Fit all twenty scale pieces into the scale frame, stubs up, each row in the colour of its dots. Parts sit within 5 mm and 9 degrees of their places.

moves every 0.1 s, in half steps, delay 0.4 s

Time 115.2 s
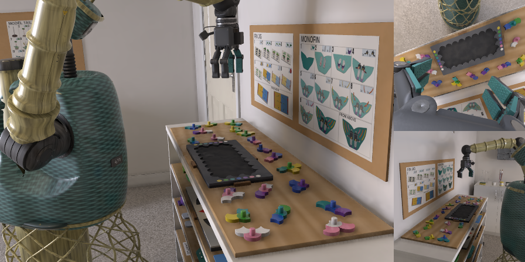C515 R523543565501600500542500591112e431469490

hold
R499496502
R499482502e500482500
R500466500e500464500
R500452500e498456499
R500450500e498458501
R500452500e498458501
R499458502e500458500
R499460502e500458500
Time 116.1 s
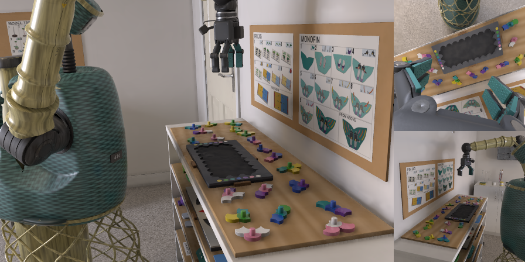C515 R523537565501600500542500591112e431465490

R500462500e500460500
R500464500e501462498
R500476500e505466497
hold
hold
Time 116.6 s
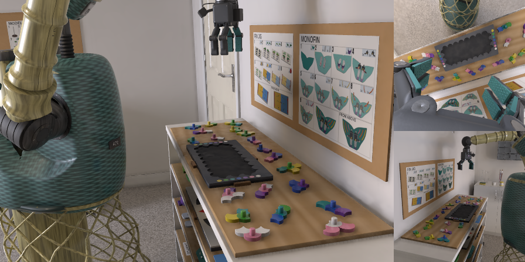C515 R523525565501600500542500591112e430454490

hold
hold
hold
hold
R501500498
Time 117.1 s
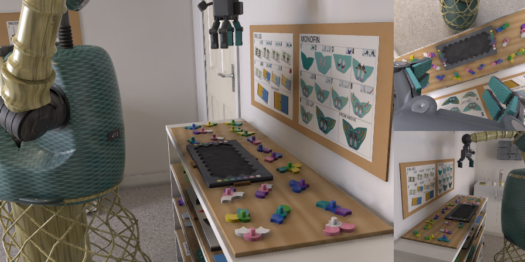C515 R523521565500600500542500591112e431447489

R502502494500498500500
R505504491500496500500
R506506485502494501500e511516476
R510506480502492501500e516522465
R512510472502490501500e516524463
R512512470502490501500e517526459
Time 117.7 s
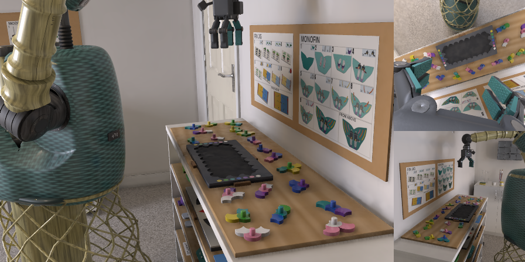C515 R523521564501600500542500591112e431447489

R513516466502488501500e519532453
R517518459502488499500e518536449
R519522453504486499500e519542445
R520524449504486499500e520548441
R521528446502486499500e519552437
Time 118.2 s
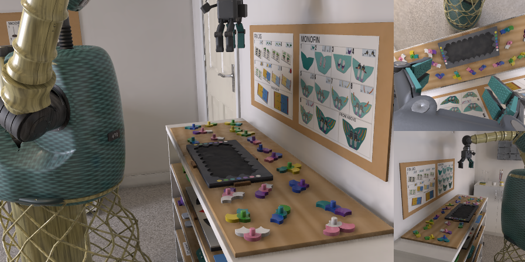C515 R526524558500600502535498594112e435453480

R522532442502484499500e519558437
R522534435502484499500e516564434
R521538431502486499500e514568433
R521542429502486499500e510570432
R522548425503486497500e508574432
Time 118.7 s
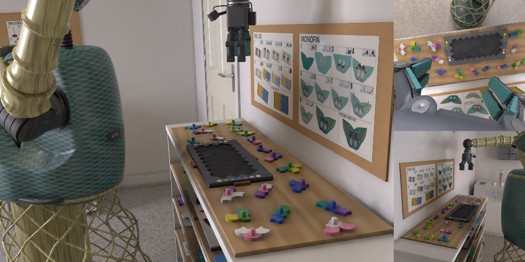C515 R531530545500600505522495597112e440465464

R520552420501486496500e504578433
R516556417501486498500e499580435
R514558417501488498500e494582438
R512560416499490498500e491582442
R508562415499490498500e486582444
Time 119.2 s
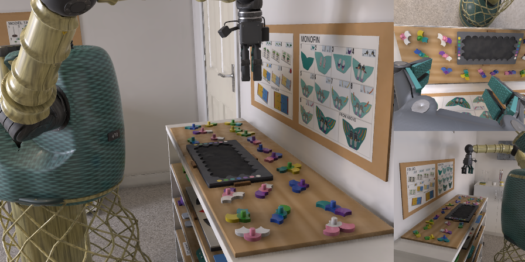C515 R536540528501600508509492599112e443484446

R506564417499490498500e481580447
R502566416499492498500e478578451
R498566417498492499500e475576454
R493566417496494499500e474572460
R492564421496494499500e471568463
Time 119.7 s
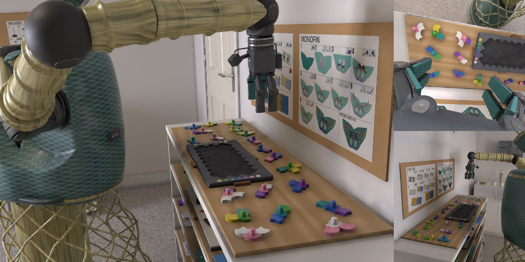C515 R541557502502600509496492600112e441507429

R489562427496494501500e472564467
R486558430496496501500e470558471
R484556436494496500500e471552476
R483550440e469548477
R484546446496498501500e470546480
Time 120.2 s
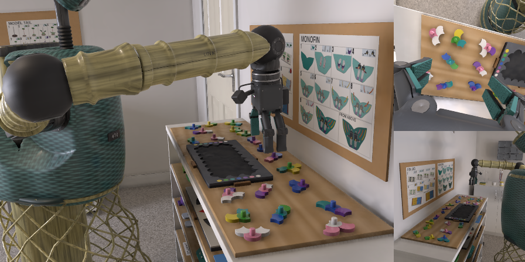C515 R540575479503600507488493599112e434528417

R484540450495498503500e477536485
R484536458495498503500e480530488
R485530465e478528488
R486524474498498501500e484520491
R491518479e491514495
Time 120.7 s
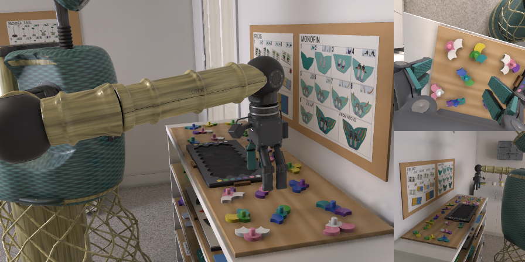C515 R535590461502600503485497599112e425542410

R495512488e491512495
R497504495498500499500
hold
hold
hold
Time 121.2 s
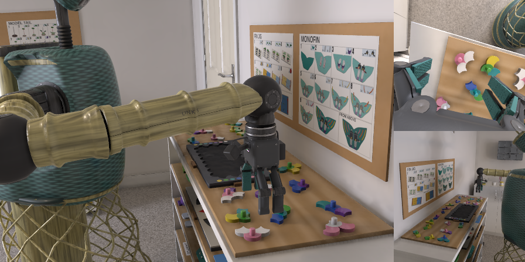C515 R532598452500600501483499599112e421549407

hold
R496510501500500500460
R492520500499500502460
R492522498499500502460
R498520499500500500460
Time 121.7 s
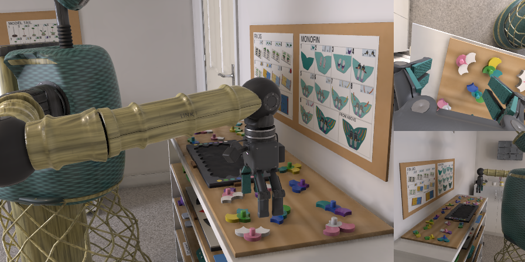C515 R531599451500600500483500599112e420549407

R499522502500500500460
R499522502500500500473
R499522502e500512500
R500522500e500514500
R500522500e499514498
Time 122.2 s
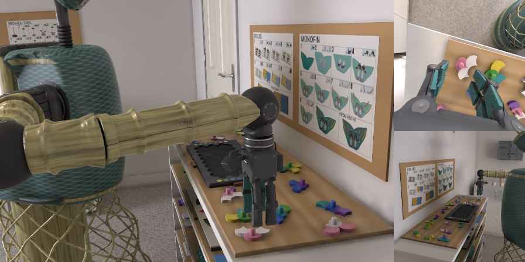C515 R530604451499600500483500599049e419551406

R500518500500500500492
R499514502
R499510502500500500478
hold
hold
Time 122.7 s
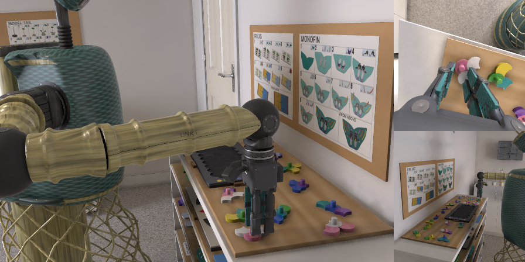C515 R530610451499600500483500599026e419554406

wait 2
R499490502
R499480502
R499468502
R501460504e501488502
R502458517500504500500e507486504
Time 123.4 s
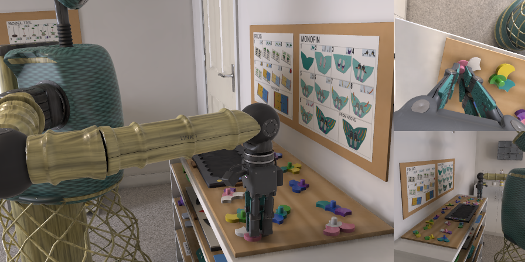C515 R530612451499600500483500599011e419554406

R498466537500510500500e513488506
R497474572498520499500e528484512
R495490604499528502500e543490518
R497494619500530500500e552492522
R497492617500530500500e550492522
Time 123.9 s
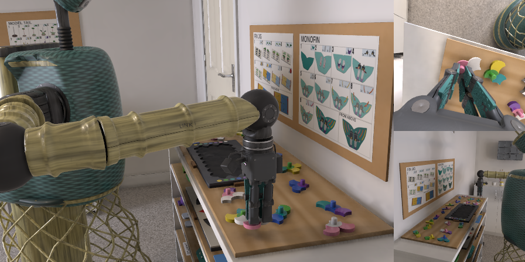C515 R530604452500600500484500599011e419551407

R493494616500532500500e557492528
R493496616502532501500e561492533
R495496617502532501500e563490536
R495496617502532501500e566488541
R495498617500530500500e567492543
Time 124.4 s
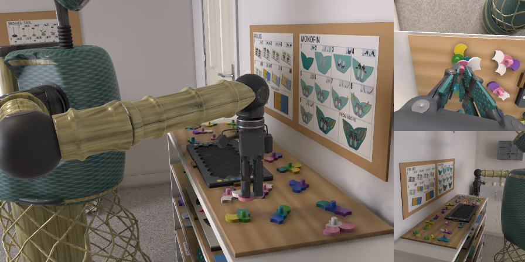C515 R529600479500600499509501600011e431548411

R495500619500530500500e571492550
R495500617502532501500e570490554
R495500617502532501500e569488558
R495500617501532498500e568486562
R495502617501532498500e569488568
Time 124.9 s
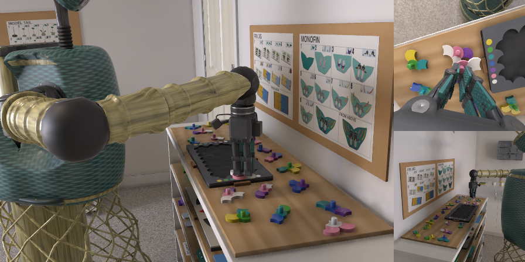C515 R528599511500600499539501592011e448545422

R493502616502530501500e567492572
R493504616502530501500e566496576
R496504615501532498500e564490584
R496504615501532498500e561492587
R495504617502530501500e557494588
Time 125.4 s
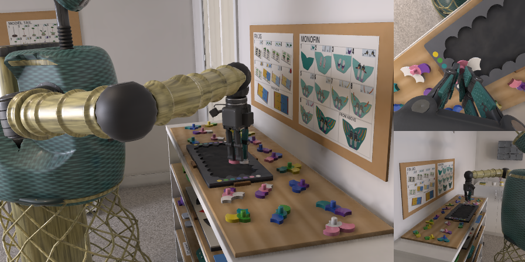C515 R527599540500600499562501578011e468541439

R495506611502528501500e552494591
R496508578501522498500e535500563
R497508541501512498500
R498516514
R499526504
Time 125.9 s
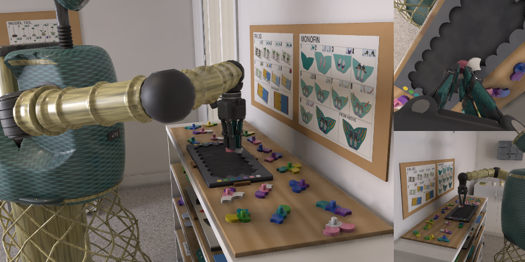C515 R526601575499600500584501554011e486539462

R500520500
hold
hold
hold
R501500502
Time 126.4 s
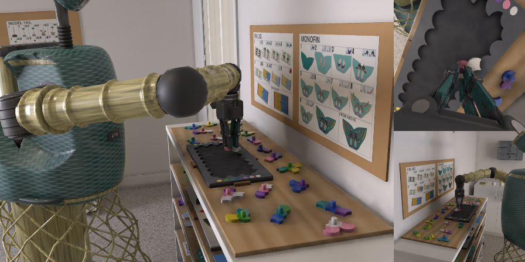C515 R525605587500600500589500545011e491540472

R502504501
R502508499500502500500e502514501
R502510499e502514501
R502510501
R499510502
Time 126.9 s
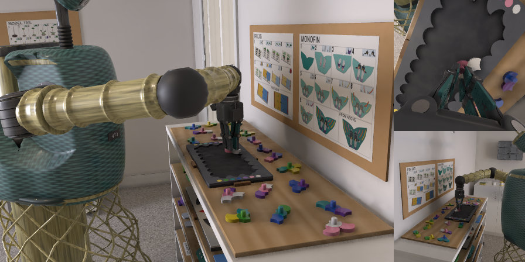C515 R525606587500600500589500545011e492540472

R499508502
R504506501
R508504500
R506502502
R502504501
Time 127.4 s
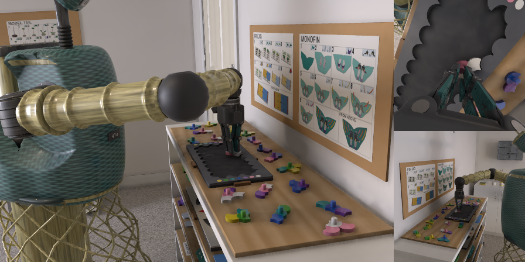C515 R526608587500600500590500544011e492542472

hold
hold
R500500500500500500510
R500500500500500500506
hold
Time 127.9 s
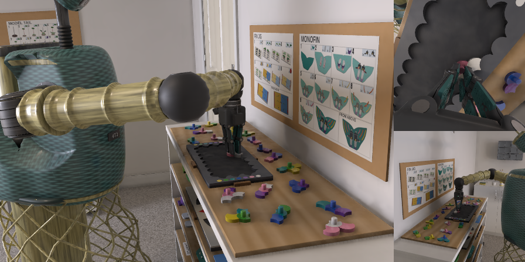C515 R527610587500600500590500544011e492543473

R500496500
R499488502
R499480502e499492502
R500472500500500500510e498490499
R509468505500500500512e502488509
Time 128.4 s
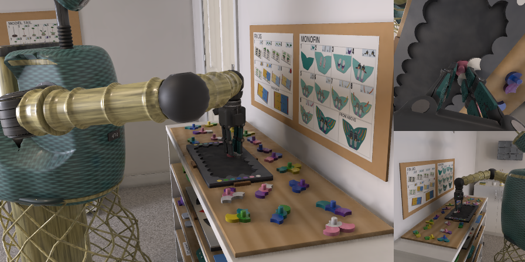C515 R527610587500600500590500544022e492543472

R523470515e507484521
R550482530500502500500e516490540
R579490546500504500500e528502566
R596502557500504500500e532510579
R600514560500504500500e532514587
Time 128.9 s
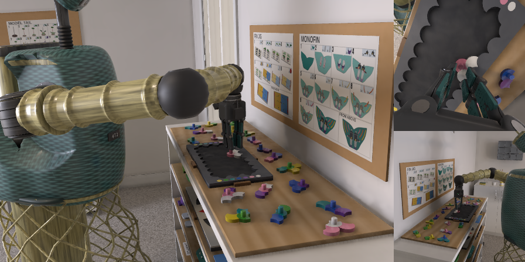C515 R528604587500600500590500544029e492540473

R578522548501504498500e524514571
R546526529e515518543
R522520512
hold
hold
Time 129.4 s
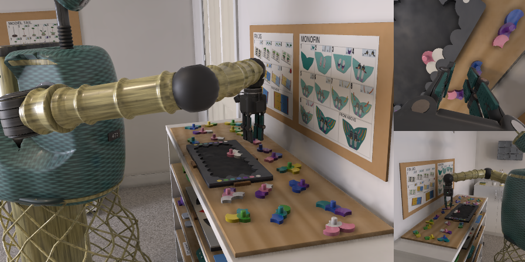C515 R546602598499600500591501542030e499541491

R500500500
hold
R500502500
R500510500
R500520500
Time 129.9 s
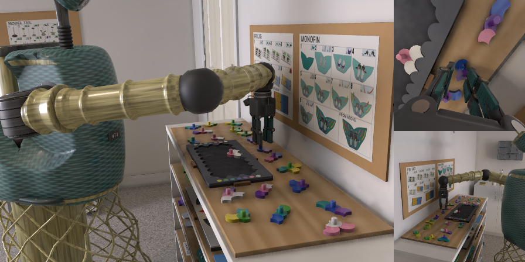C515 R555607603499600500591501540030e501543496

R502524501
R500522500500500500492e502516501
R500514500
R501506498500500500470
hold
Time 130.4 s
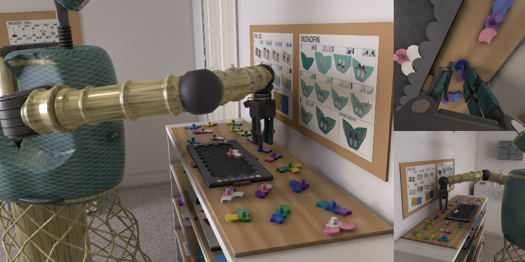C515 R555608603500600500591500540030e501544496

hold
hold
hold
hold
R500498500
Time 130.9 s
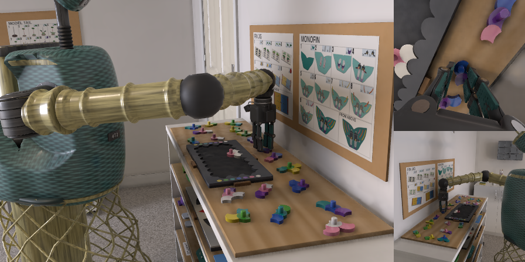C515 R556612603500600500591500540030e501546496

R500490500
R499480502
R498468501e498484499
R496460501e498482499
R482458504500498500500e497478497
R462464508500494500500e496482493
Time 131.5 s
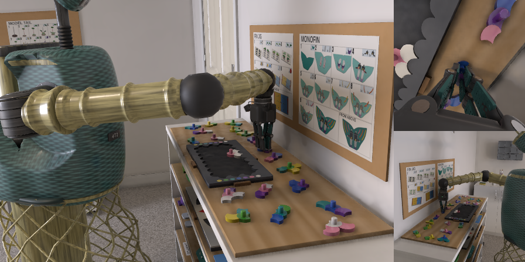C515 R556611603500600500591500540012e501546496

R430478514500490500500e493482486
R401488521500486500500e495486488
R390494524500484500500e496492491
R388498524499484502500e497492495
R388504524499484504500e499494502
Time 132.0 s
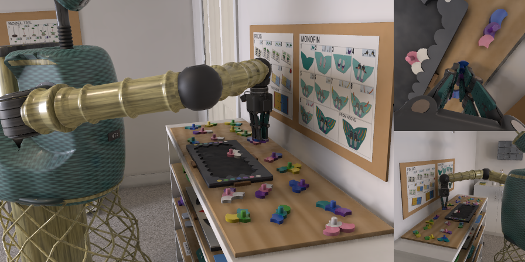C515 R551602604500600500591500542012e500541495

R396506524499486502500e501502502
R429508516501490502500
R461512508501494502500
R484522504
R495528503e503516503
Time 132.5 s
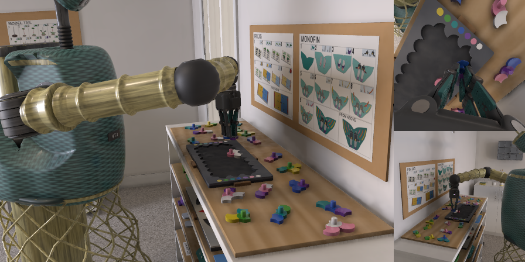C515 R523601610501600500584500555012e499537493

R500518500e503514505
hold
R500498500
hold
hold
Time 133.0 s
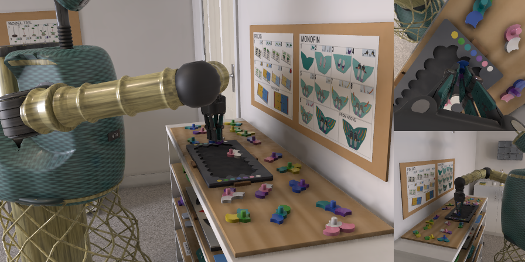C515 R512605613500600500581500559012e500539494

hold
R499502502500498500500
R501508502
R501510502500498500500
R502510501500498500500
R500510500
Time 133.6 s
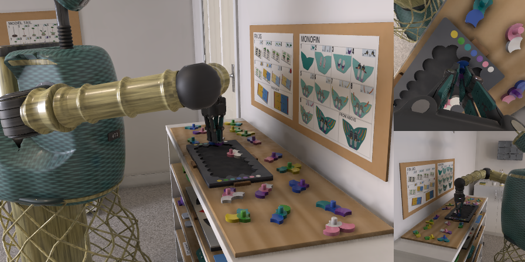C515 R512606613500600500581500559012e500540493

R500508500
R499506502
R498504506
R495504509500502500500e503506511
R497502510500504500500e504510509
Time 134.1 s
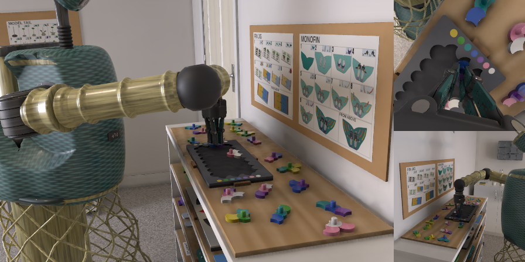C515 R512608613500600500580500560012e500541494

R498502506e502504507
R499504502e501500504
Re500502500
hold
hold
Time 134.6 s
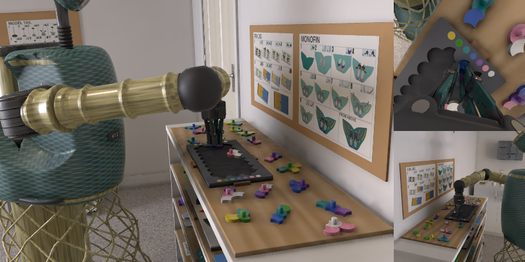C515 R512610615500600500581500559012e501542495

R500500500500500500510
R500500500500500500506
hold
hold
hold
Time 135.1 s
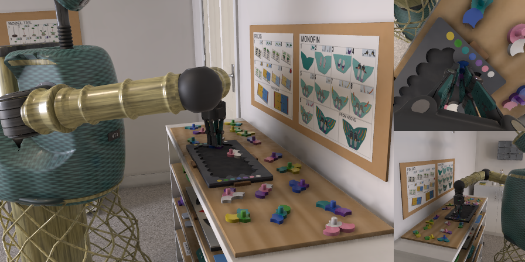C515 R512610615500600500581500559012e501542496

R500494500
R500488500
R498480499
R498470499500500500512e498486501
R500456500e497480503
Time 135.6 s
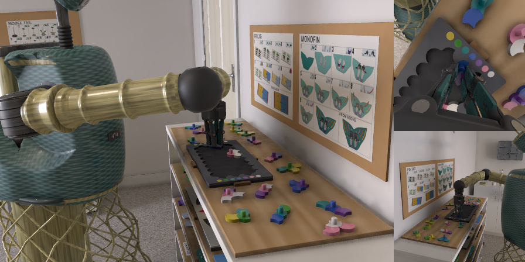C515 R512610615500600500581500559018e501542496

R500442500e496472501
R500454500e496474501
R499480502e499490504
hold
hold
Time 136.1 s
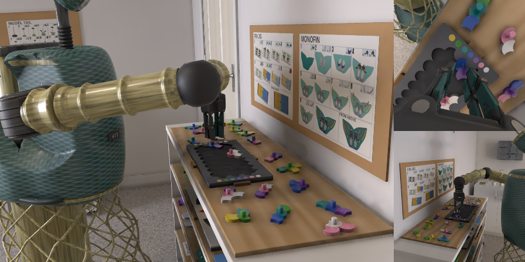C515 R512603615500600500581500559029e500539495

hold
B499500505
B498500515
B496500529
B494500542
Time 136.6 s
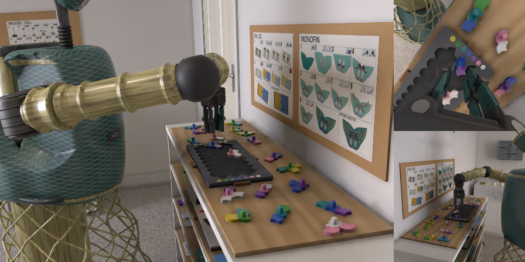C515 R512597615500600500581500559030e500535495

R499500504 B492500553
B491499562
B490499569
R499500502 B489499573
B489499574
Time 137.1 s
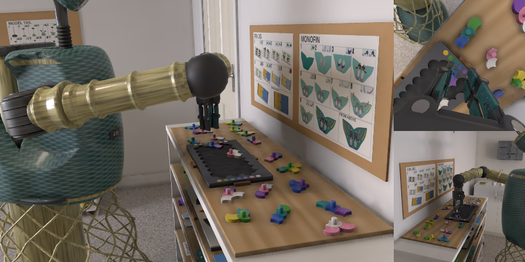C515 R508597626500600500576500565030e505536506

B489499572
B490499568
B491499561
B492500551
B494500540
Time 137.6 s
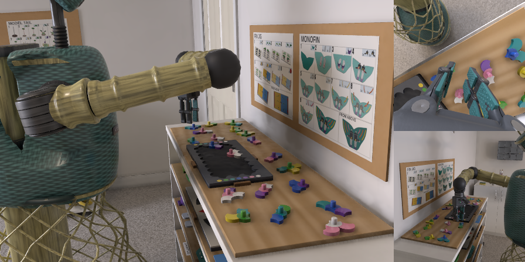C515 R485597662500600500554500584030e517535542

B496500527
R503500497 B498500513
hold
hold
hold
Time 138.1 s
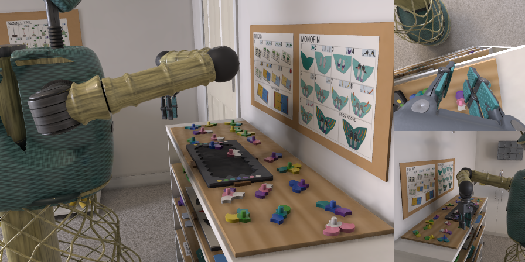C515 R464597682500600500536500593030e519535573

hold
hold
R513496506500496500500
R533492515500490500500
R561492529500480500500e502510499
